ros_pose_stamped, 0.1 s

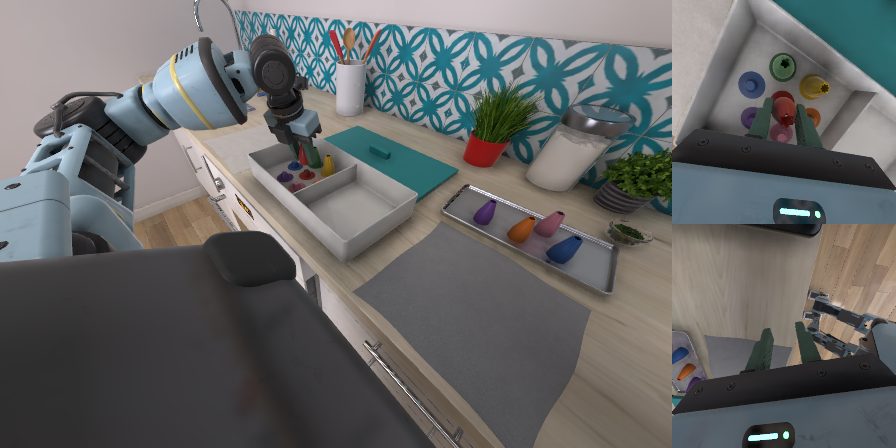R 371 -212 1058, 0 -1 -100, -93 -37 0, 32. L 462 500 960, 28 9 -96, 31 -95 0, 31. Base. Head 49 46. Camera 188 61 1244, 45 53 -72, 76 -65 0
right_pose: {position: {x: 0.3708, y: -0.2116, z: 1.0582}, orientation: {x: 0.828, y: -0.560, z: 0.002, w: 0.004}}
right_gripper: {position: 0.0321}
left_pose: {position: {x: 0.4617, y: 0.5002, z: 0.9600}, orientation: {x: -0.976, y: -0.157, z: -0.146, w: 0.025}}
left_gripper: {position: 0.0307}
base: {forward: 0.0000, left: 0.0000, turn_left: 0.000}
head: {pan: 0.862, tilt: 0.798}

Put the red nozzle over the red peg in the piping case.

right_pose: {position: {x: 0.3705, y: -0.2116, z: 1.0584}, orientation: {x: 0.828, y: -0.560, z: 0.002, w: 0.004}}
left_pose: {position: {x: 0.4614, y: 0.4993, z: 0.9516}, orientation: {x: -0.976, y: -0.157, z: -0.146, w: 0.025}}
left_gripper: {position: 0.0273}
base: {forward: 0.0001, left: 0.0002, turn_left: 0.000}
